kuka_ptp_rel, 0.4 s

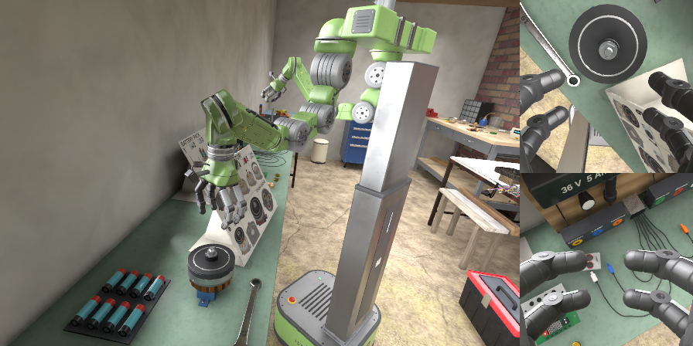R joints -11 11 62 64 138 122 -132, 665 -80 399, 61 11 -78, 19 -98 1, 27, tips 18 -21 131, 18 21 130, -18 21 131, -18 -22 131. L joints 99 20 46 48 119 150 -157, 2 715 221, 0 0 -100, 100 6 0, 70, tips 18 43 145, 18 -43 145, -18 -43 145, -18 43 146. Torso joints 811. Base. Camera -476 1058 564, 66 -66 -36, -68 -73 8

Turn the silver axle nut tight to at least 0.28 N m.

END
